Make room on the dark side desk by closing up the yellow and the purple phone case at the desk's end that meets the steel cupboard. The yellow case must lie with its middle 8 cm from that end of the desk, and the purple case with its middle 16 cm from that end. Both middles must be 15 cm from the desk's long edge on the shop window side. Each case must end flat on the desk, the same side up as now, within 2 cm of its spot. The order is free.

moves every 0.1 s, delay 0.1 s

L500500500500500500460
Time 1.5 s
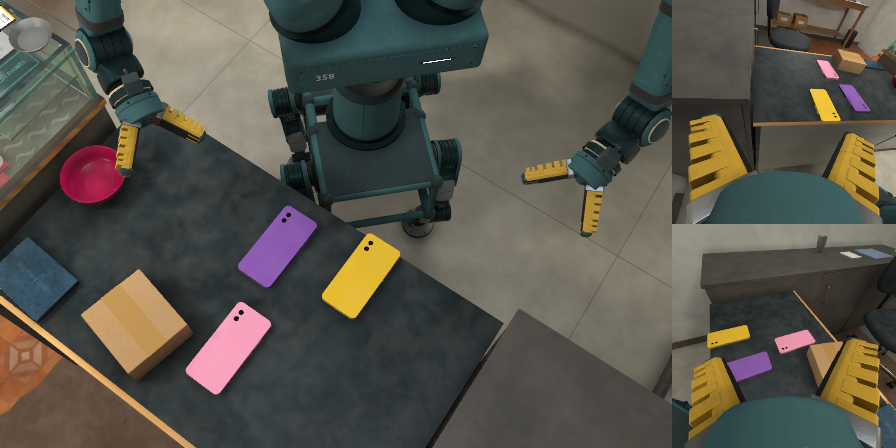C566 R431737387547540421421480442087e426641455 L585758375432542440432496574087e616663444

L497501500501499499460
L491503499502498499460
L480507498503497497500
L470511497505495495500
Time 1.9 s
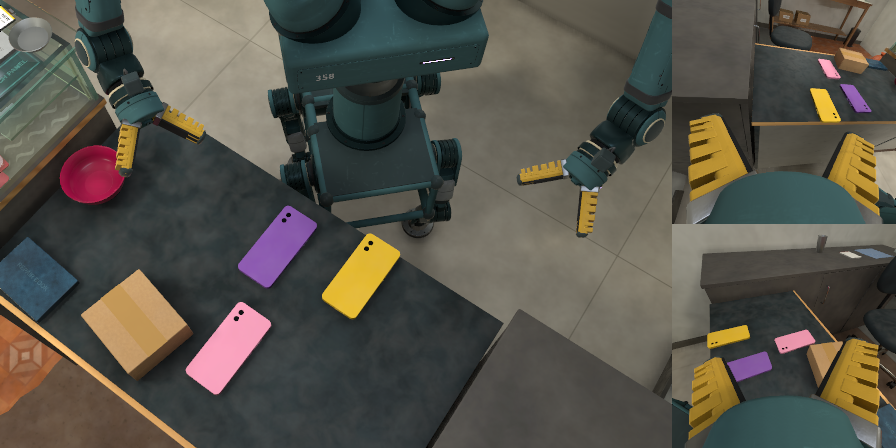C566 R431737387547540421421480442087e426641455 L582759374434544439431495572083e616662443

L460514497507493493460
L454516497508492492476
L451518497509492492500
L451520497509493492500
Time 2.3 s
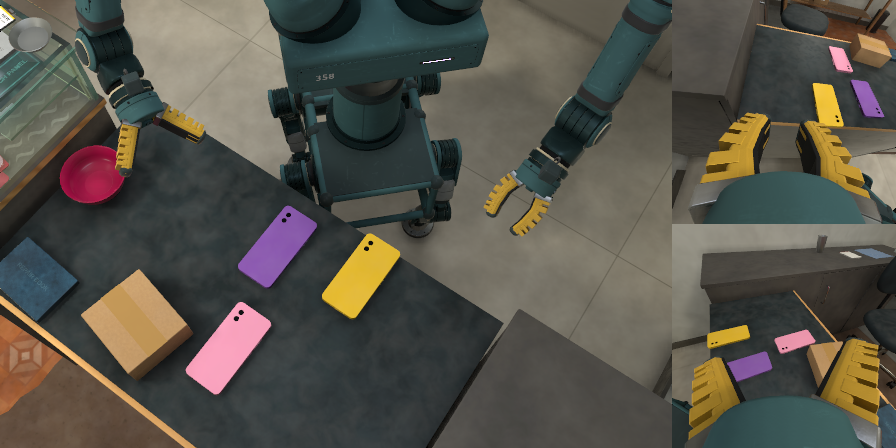C566 R431737387547540421421480442087e426641455 L562766373446558438423496563029e606662435

L451521497508493492500
L452520497507493493500
L453521497506493494500
L453522496506494494500e421503475
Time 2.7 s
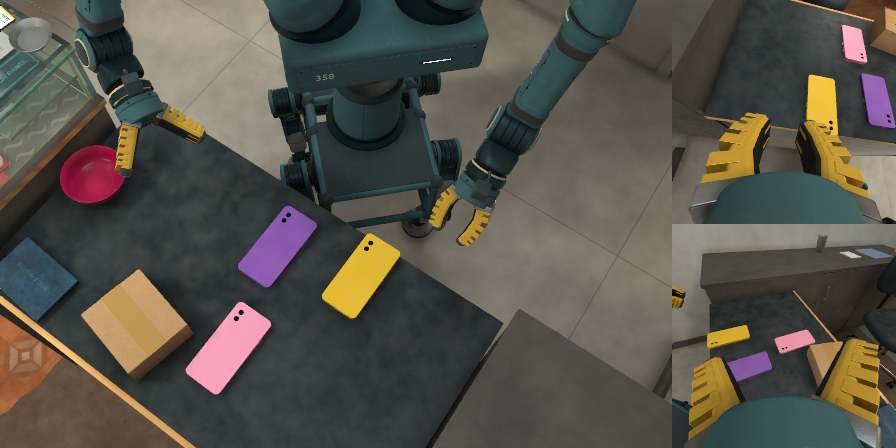C566 R431737387547540421421480442087e426641455 L541775372458569441417497555029e583662422

L453523496505495495500e411505482
L452524496504495495500e410511489
L458524497503496496500e420515496
L462523497e425518502
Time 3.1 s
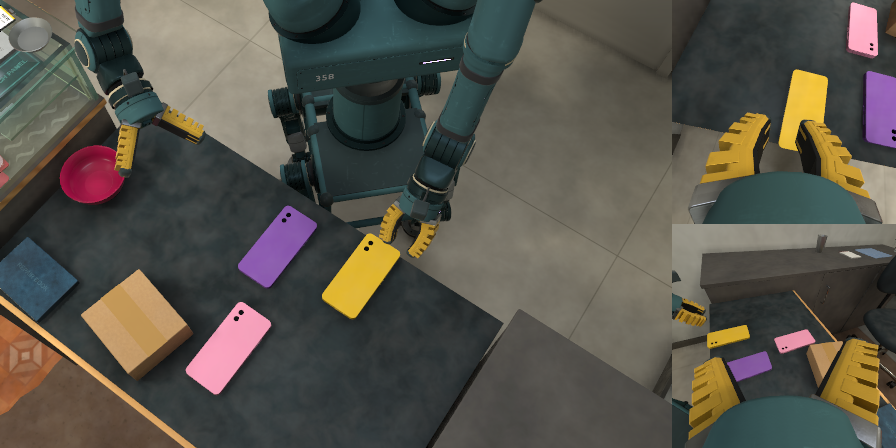C566 R431737387547540421421480442087e426641455 L523784371466575443414499551029e555665417

L471518497e441517505
L480512498500499500500e461513505
L491506499e481506503
L497503500e493503501
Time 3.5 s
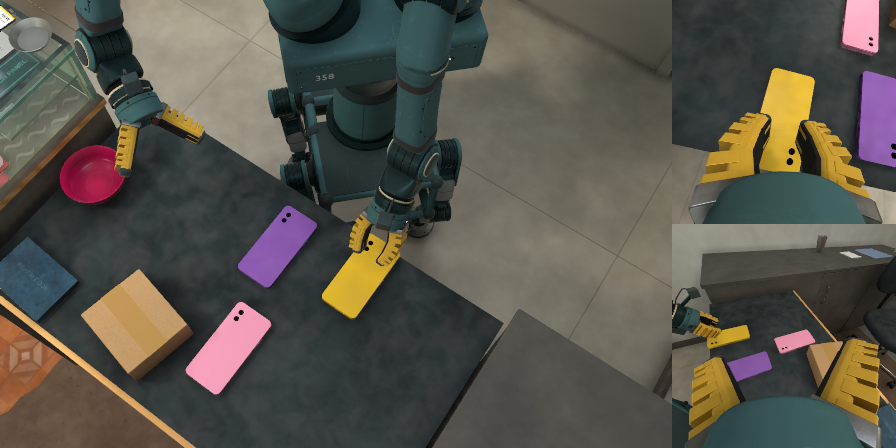C566 R431737387547540421421480442087e426641455 L512791370468576443413500549029e530672418

hold
hold
L500500500
L498503498
L496506494e491506500
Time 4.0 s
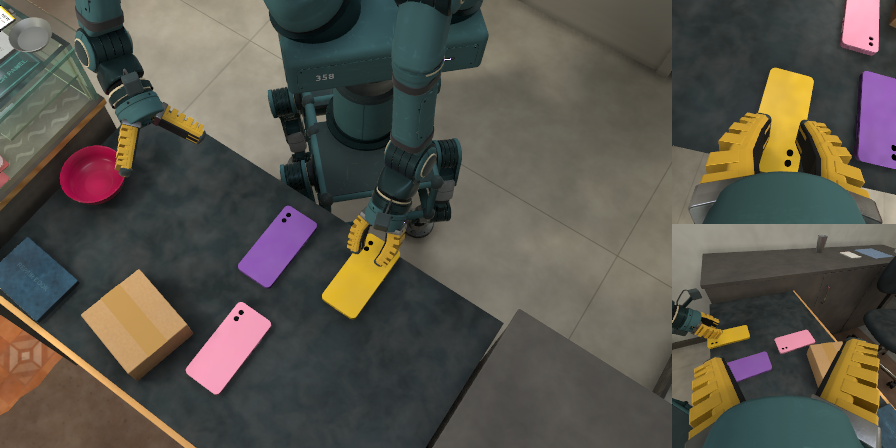C566 R431737387547540421421480442087e426641455 L512791370468576443413500549029e528673419

L494511489e485513499
L492514486e483517498
L493515488e482519499
L495513492e483516501
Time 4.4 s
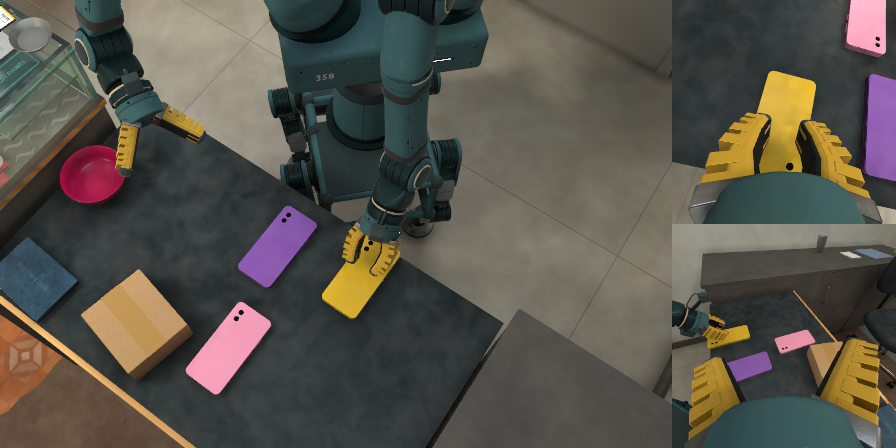C566 R431737387547540421421480442087e426641455 L509797365468576443413500549029e521680418

L497511496e485513502
L499509496e489511501
L502505494e498506498
L506502490
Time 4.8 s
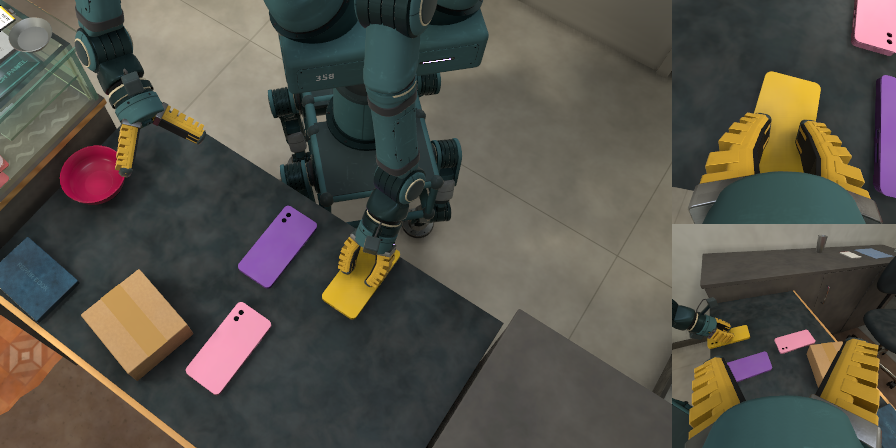C566 R431737387547540421421480442087e426641455 L508800363468576443413500549029e517684418

L512502481499500500500
L518502473
L522502467499500501500
L524502464498500501500
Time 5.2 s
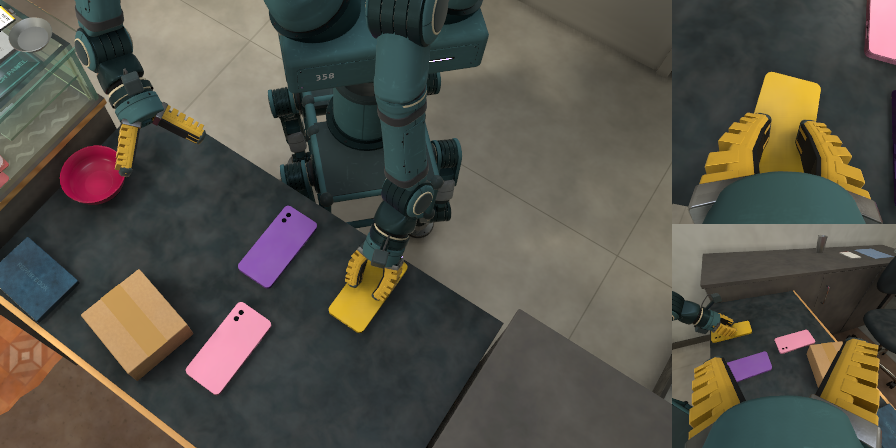C566 R431737388547540421421480442087e426641455 L512800355468575442413500549029e523685415

L526502462498500501500
L526502463498500501500
L525502463
L525502462498500501500
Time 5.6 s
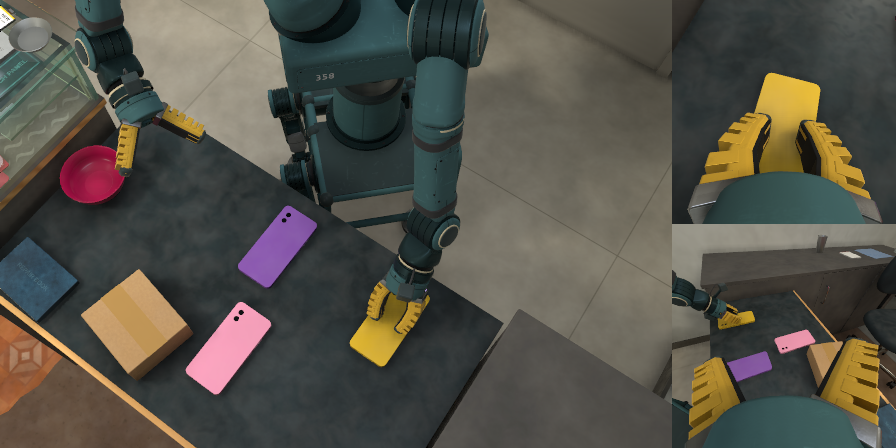C566 R431737388547540421421480442087e426641455 L522800340466573440413500549029e536690408

L524502465
L521502470499500501500
L516502477499500501500
L511502486
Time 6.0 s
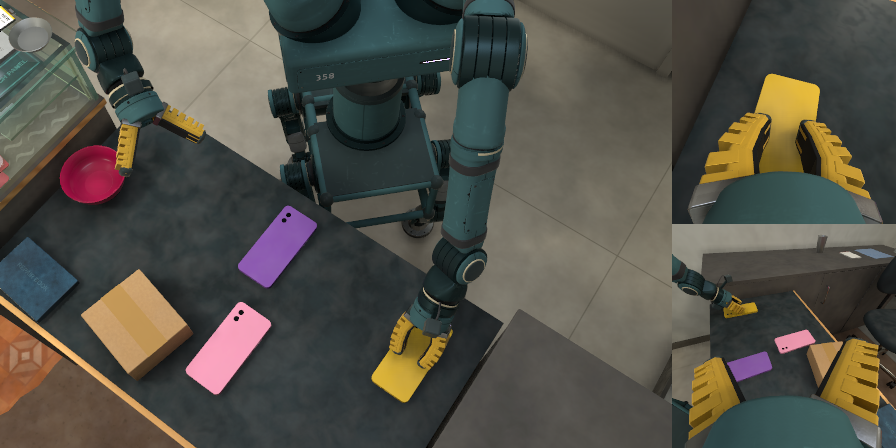C566 R431737388547540421421480442087e426641455 L531800325465571439413500550029e551696403

L505502494
hold
hold
L501496500500500500504
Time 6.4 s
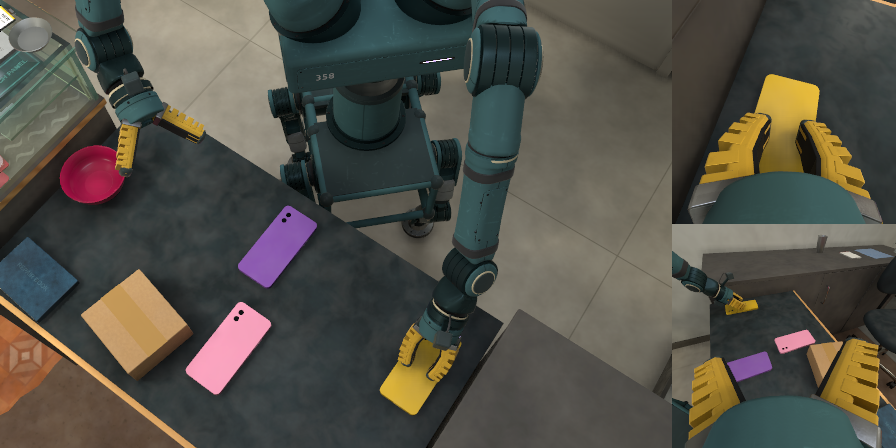C566 R431737388547540421421480442087e426641455 L534800321465571439413500550029e555699402

L499489501
L492479507
L484473516500501500500
L474479527e471469513
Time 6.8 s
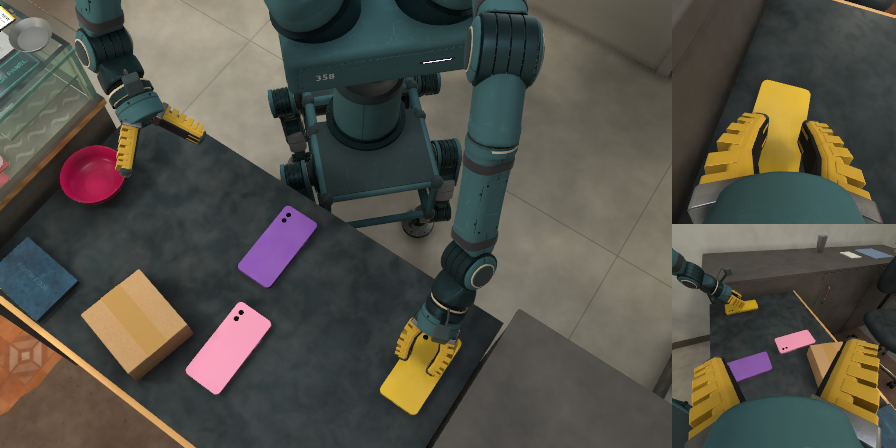C566 R431737387547540421421480442087e426641455 L531794324465571439413500550035e554694403

L467490534501502499500e460476514
L462497537501502499500
L462500537501502499500
L463502538501502499500
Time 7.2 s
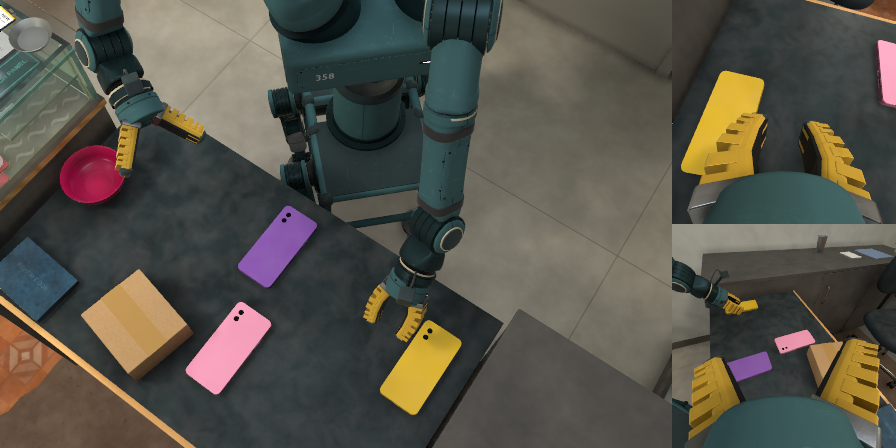C566 R431737387547540421421480442087e426641455 L517790338464571440415500552035e539683410

L462502539501503500500
L464502538501503499500
L463503538
L461503539501502499500
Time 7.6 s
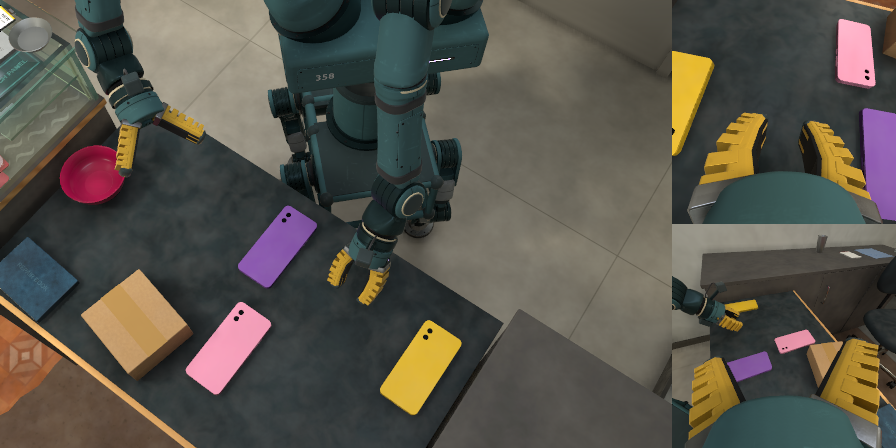C566 R431737387547540421421480442087e426641455 L502790355462573443417500555035e523679418

L462502539502503499500e455499532
L463502537e448504540
L462502538501502500500e445509548
L466501535501502500500e453509548
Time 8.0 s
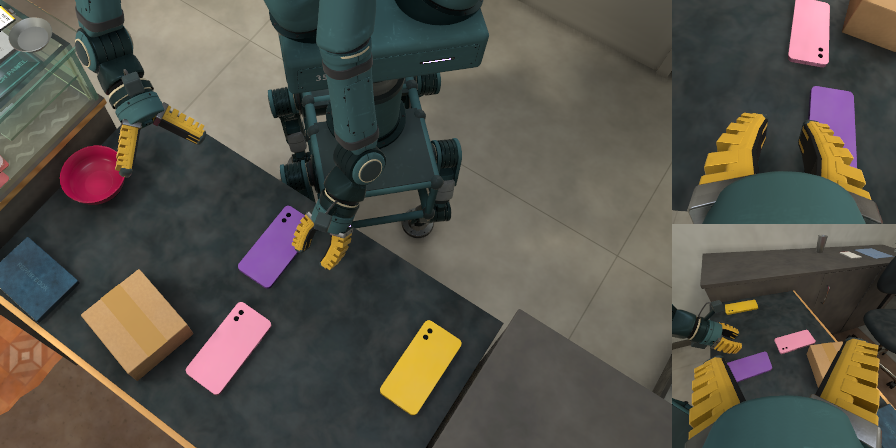C566 R431737387547540421421480442087e426641455 L486791371461574445418500558035e503678432

L470501531501502499500e462509545
L479501521e476507531
L486502514500501500500e485505520
L494501506e494503508
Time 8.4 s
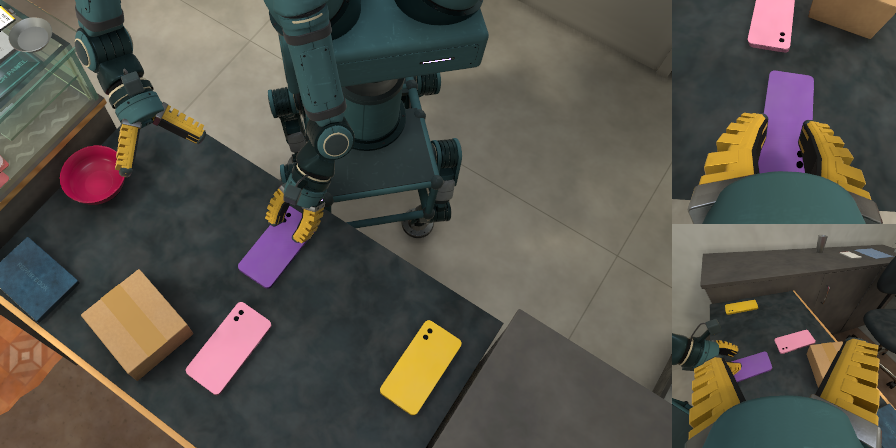C566 R431737387547540421421480442087e426641455 L475792383460575447420500560035e487682450

Le498501503
L500500500
hold
L499500499
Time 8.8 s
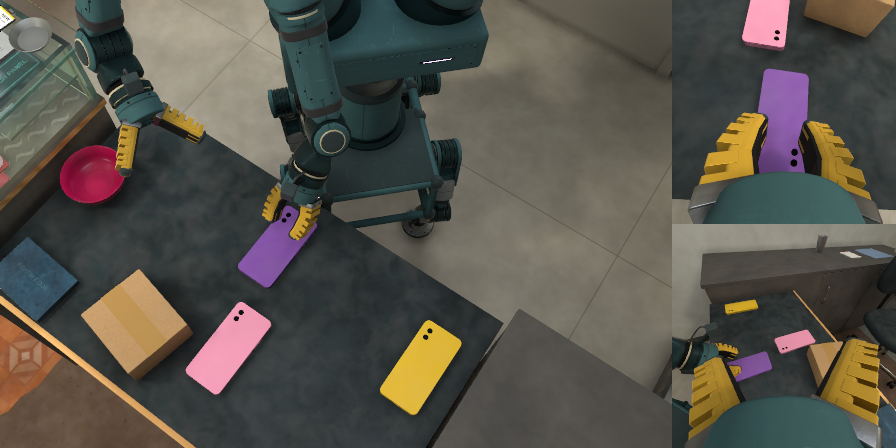C566 R431737387547540421421480442087e426641455 L474792384460575447420500560035e486683452

L498503497
L496506495
L493510491
L491513487
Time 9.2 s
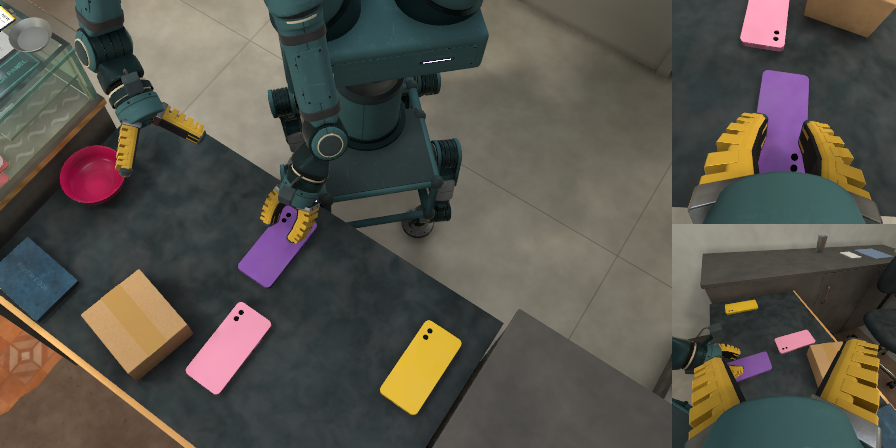C566 R431737387547540421421480442087e426641455 L472794382460575447420500560035e485685451

L492514489
L494513492
L497511496
L499508497
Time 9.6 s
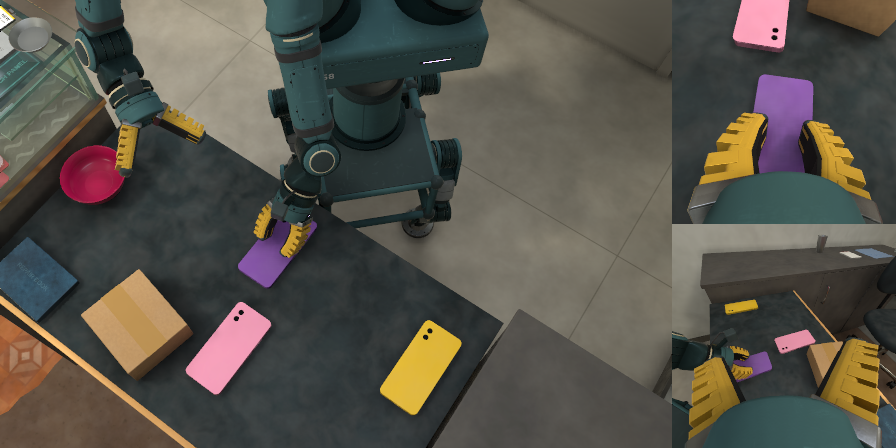C566 R431737387547540421421480442087e426641455 L469799378460575447420500560035e485690448

L504505495
L510503490
L520503482
L529503474500500500500
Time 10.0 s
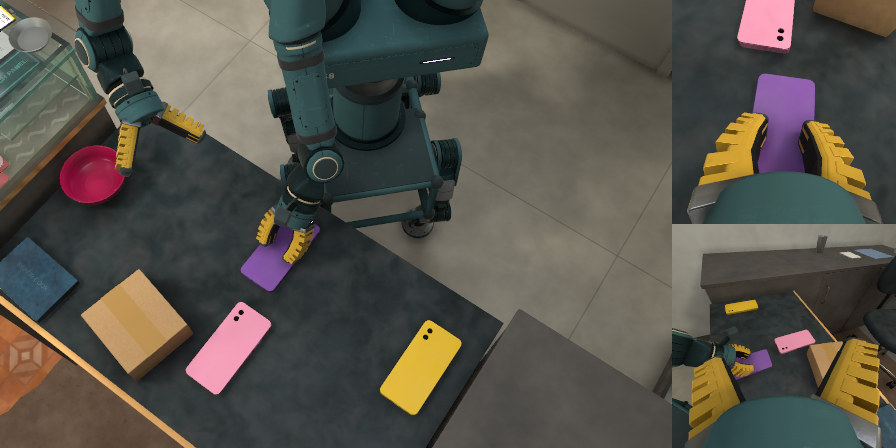C566 R431737388547540421421480442087e426641455 L472800375460574447420500560035e486692445

L534503470
L537503468499500500500e522506471
L539503466e524507471
L538503467e527508470
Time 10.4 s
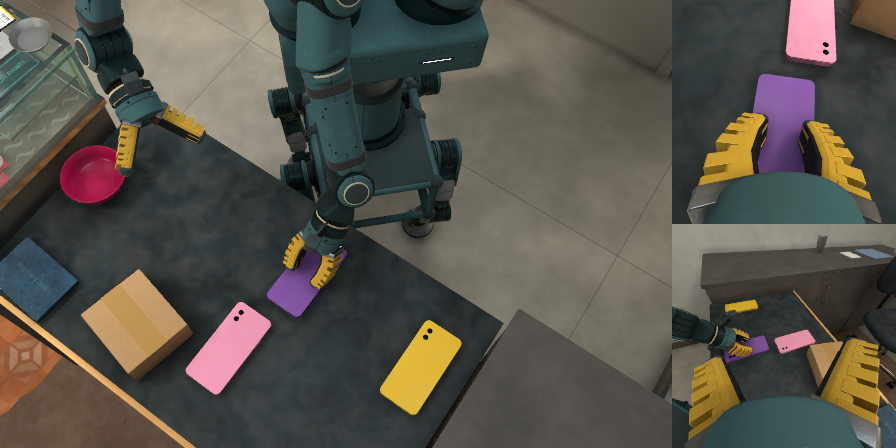C566 R431737388547540421421480442087e426641455 L485800362459574446420500560035e494692434

L539503466499500500500e529507471
L538503467499500501500e529509473
L538503468
L538503468
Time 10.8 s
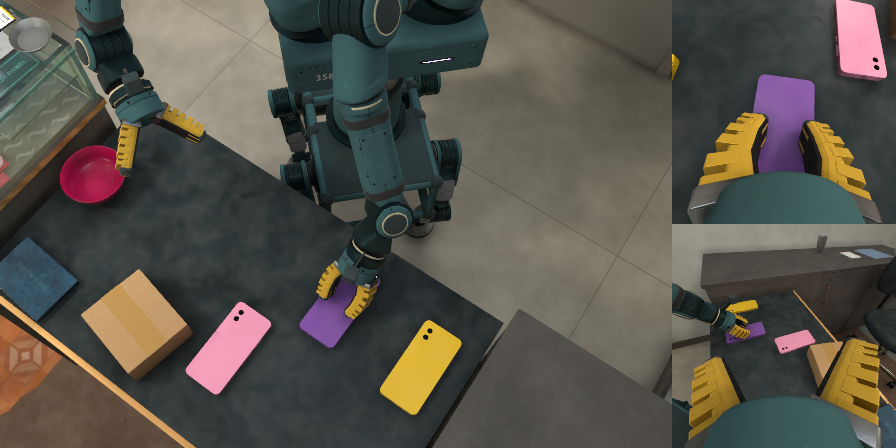C566 R431737388547540421421480442087e426641455 L502800346458573445420500561035e509696419

L536503469499500500500
L533503472
L526503479e520510487
L516503487e510508493
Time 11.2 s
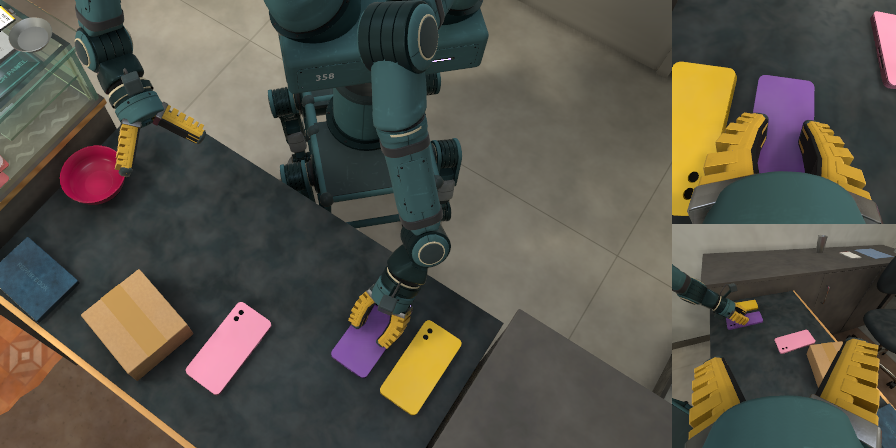C566 R431737388547540421421480442087e426641455 L514800336458572445421500561035e519698413

L508503494
hold
hold
hold
L502498500500500500504
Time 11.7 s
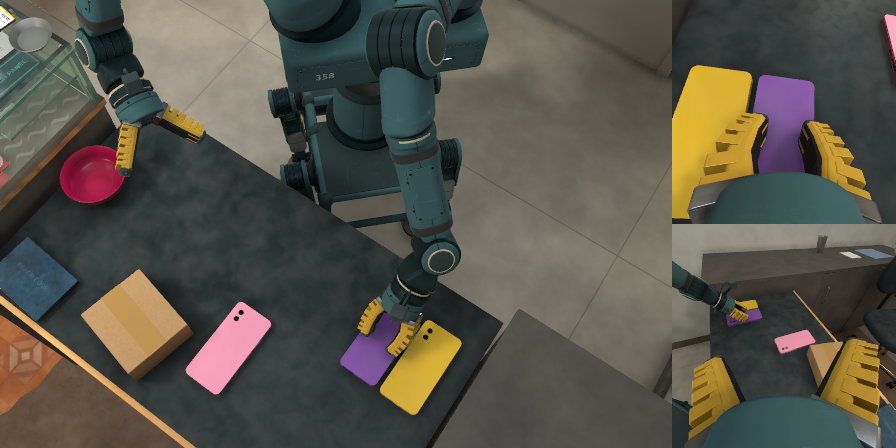C566 R431737388547540421421480442087e426641455 L517800333458572445421500561035e522699411

L502492501500500500540
L504481505500500500540
L508472512500500499540
L514466519500500499540e500464512
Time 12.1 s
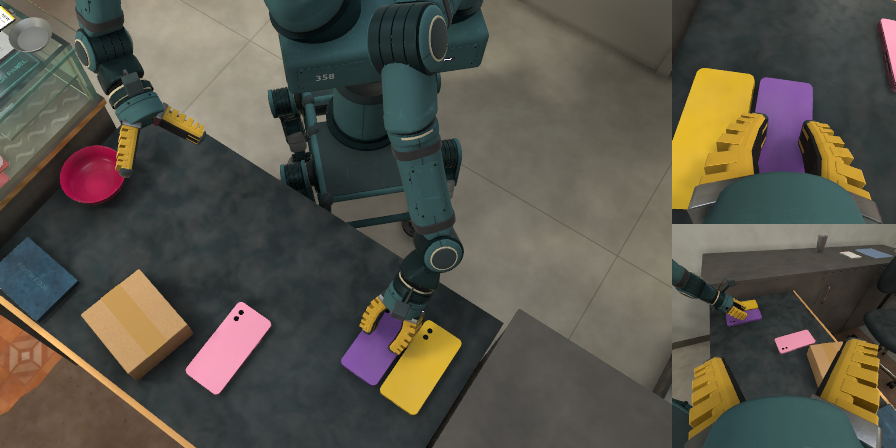C566 R431737387547540421421480442087e426641455 L518797334458572445421500561036e522696411

L517466523501500500531e501464514
L517469522e503467513
L515473519501500500500
L510481514
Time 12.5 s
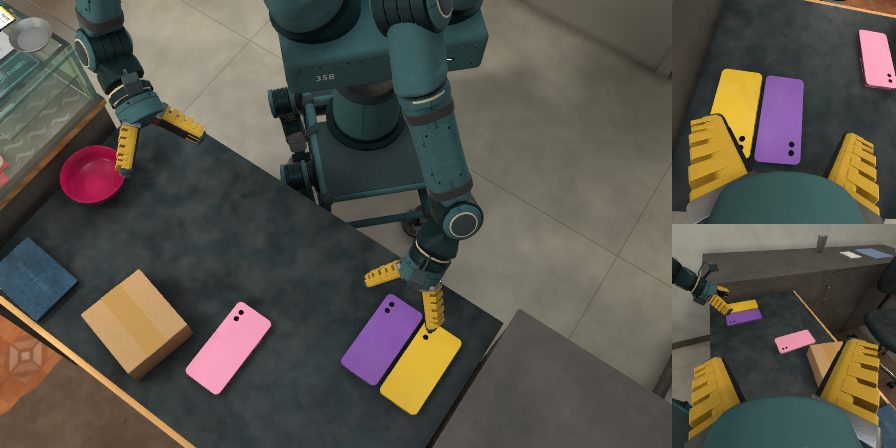C566 R431737387547540421421480442087e426641455 L525782343458572445420500561087e523681417

L506488509501500499500
L503495504
hold
hold
